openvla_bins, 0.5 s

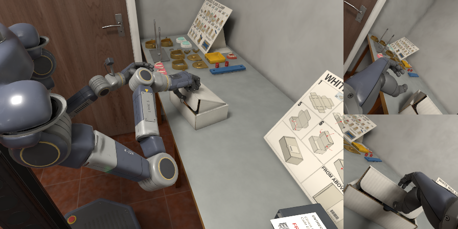R 72 -92 888, 47 50 72, 73 -68 0, 48, tips 15 16 124, 24 79 125, 6 78 125, -10 41 61, -21 40 55. L -94 -195 990, 98 4 17, 9 70 -71, 30, tips 15 -24 125, 24 -69 125, 6 -69 125, -10 -40 66, -21 -39 60. Base. Camera 598, -3 -78 -62

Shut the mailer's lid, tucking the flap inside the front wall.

116 138 133 121 121 138 107 128 127 128 128 128 128 128 128 128 128 128 128 128 128 128 128 127 127 196 119 204 76 128 128 128 128 128 128 128 129 128 128 128 128 128 128 128 128 128 128
